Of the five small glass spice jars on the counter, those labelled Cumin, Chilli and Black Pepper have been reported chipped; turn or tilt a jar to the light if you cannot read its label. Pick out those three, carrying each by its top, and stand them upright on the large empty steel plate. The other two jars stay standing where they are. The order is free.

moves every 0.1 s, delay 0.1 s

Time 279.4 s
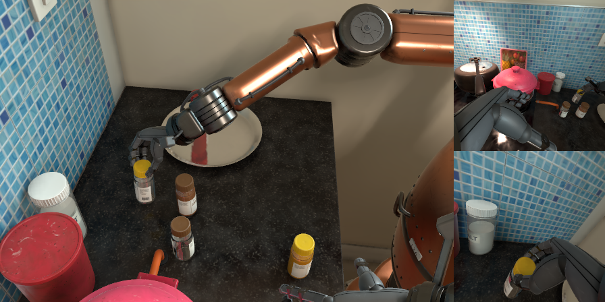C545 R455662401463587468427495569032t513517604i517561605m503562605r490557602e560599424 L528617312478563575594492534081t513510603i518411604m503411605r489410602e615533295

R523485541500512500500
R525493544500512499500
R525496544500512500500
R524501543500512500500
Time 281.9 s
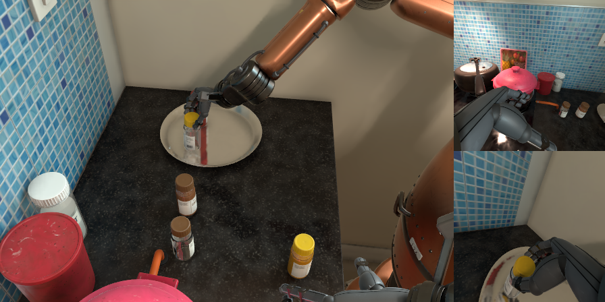C545 R478668445453587486464495593041t512512604i518566605m503567605r489562603e570585448 L528617312478563575594492534081t513510603i518411604m503411605r489410602e614533295

Rm500499500
R500497500t500494500i500505500m500505500r500511500
R501487499t500492500i500508500m500507500r500512500
R501476494500499500500r500511500
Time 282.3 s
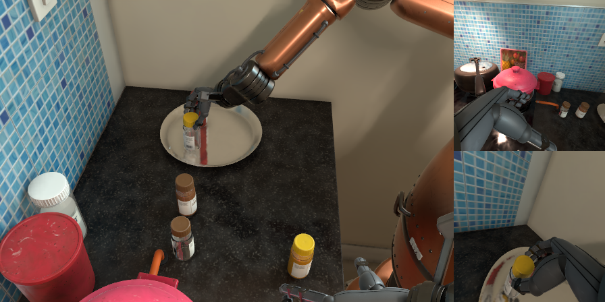C545 R478668445453587486464495593044t512511604i518567605m503568605r489564603e570585448 L528617312478563575594492534081t513510603i518411604m503411605r489410602e614533295

R501472479501496499500
R501474463501493499500
R501482451501491499500t501500500
R501492447501491498500
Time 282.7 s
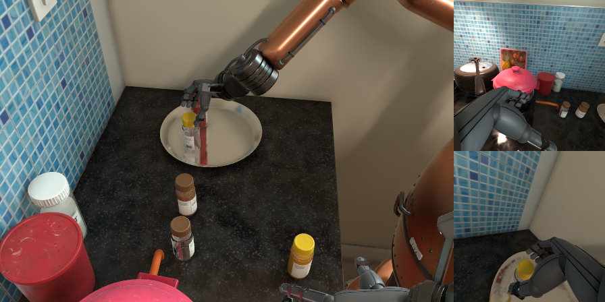C545 R479657434455588484457495590058t512504604i518574605m503574605r489575603e571576443 L528617312478563575594492534081t513510603i518411604m503411605r489410602e614533295

R501498445501490498500
R501500445501490498500
R502501445501490498500
R502502446500490498500
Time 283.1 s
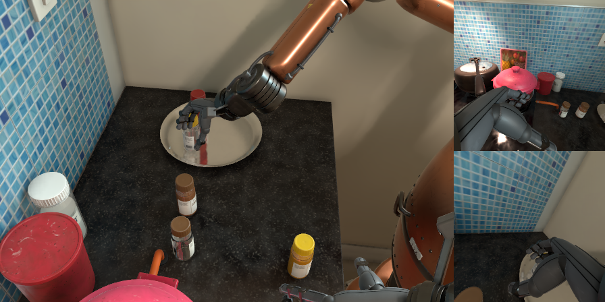C545 R479656413459589480446495584058t513504604i518574605m503574605r489575603e568576436 L528617312478563575594492534081t513510603i518411604m503411605r489410602e614533295

R501502446500490499500
R501501446501490499500e492509476
R501502448501490498500
R501502453501491498500
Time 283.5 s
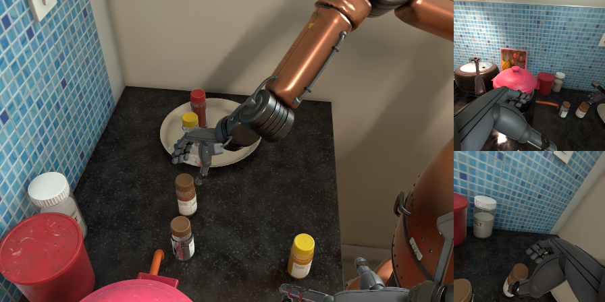C545 R480657389465590475434495575058t513504604i518574605m503574605r489575603e565579425 L528617312478563574594492534081t513510603i518411604m503411605r489410602e614533295

R501501463500493499500
R501500475500496500500
R501500488500498500500
R500500497
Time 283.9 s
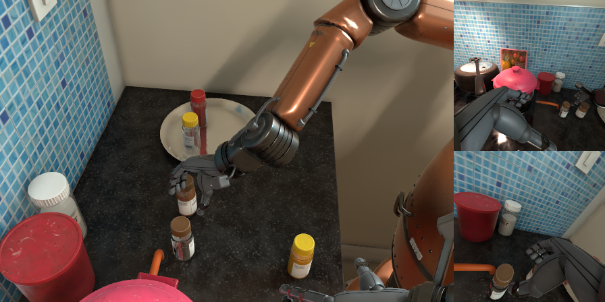C545 R480657372470591472426496568058t513504604i518574605m503574605r489575603e563582416 L528617312478563575594492534081t513510603i518411604m503411605r489410602e614533295

hold
R500499500
R500501499
R498508497
R496516494
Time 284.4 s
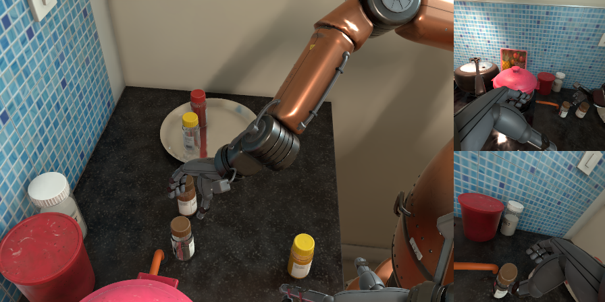C545 R480658371470591472426496567058t513504604i518574605m503574605r489575603e563582416 L528617312478563575594492534081t513510603i518411604m503411605r489410602e614533295

R494520493
R494519493
R496515494
R497511495t500507500i499493500m500494500r500495499
